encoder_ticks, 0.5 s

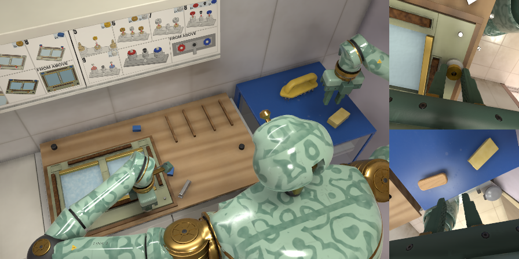R joints 130 76 -99 118 -122 131 11, 399 -367 1059, 0 0 -100, -25 -97 0, 28. L joints 79 75 -74 141 -134 111 -59, 337 287 905, 0 0 -100, -100 -3 0, 25. Torso joints 265. Base. Camera -158 325 1938, 55 -21 -81, -35 -94 1
3531,2913,921,3394,662,3536,2168,28,2947,2902,1205,3653,528,3312,1377,25,265,0,0,2048

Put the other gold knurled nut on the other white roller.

3531,2912,922,3394,663,3536,2169,28,3006,2906,1139,3651,539,3293,681,0,265,0,0,2048
